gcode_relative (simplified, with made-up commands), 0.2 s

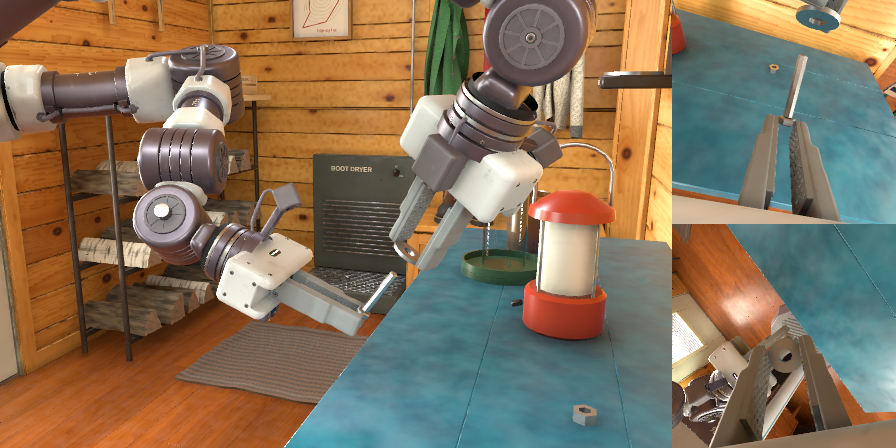R 511 -276 902, -14 51 -85, 25 -81 -53, 28. L 478 -247 827, 68 -63 -38, -69 -73 -1, 13. Camera 220 -740 1052, 41 89 -22, 91 -42 -1

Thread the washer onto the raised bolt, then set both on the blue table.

T1 G91 G1 X-5.5 Y4.4 Z-10.0 A0.0 B0.0 C0.0 S19.6
T2 G91 G1 X0.0 Y0.0 Z0.0 A0.0 B0.0 C0.0 S0.3
